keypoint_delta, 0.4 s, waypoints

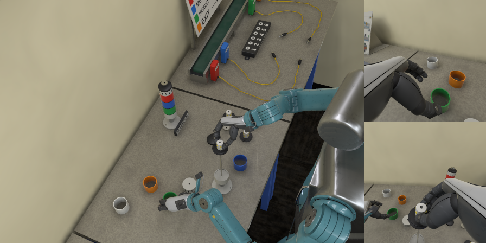R 13 1247 852, -42 82 -38, -67 0 74, 16, tips 15 31 124, 20 64 125, 4 61 126. L -180 1446 745, -21 79 58, 94 0 35, 70, tips 15 -4 124, 21 -89 126, 4 -89 125. Base. Camera 1554, -8 79 61, 100 10 0

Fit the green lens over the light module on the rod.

R499524499492503512511503491t500510497i500494498m501496498 L486556519t500500500i500500500m500500500 B500500500
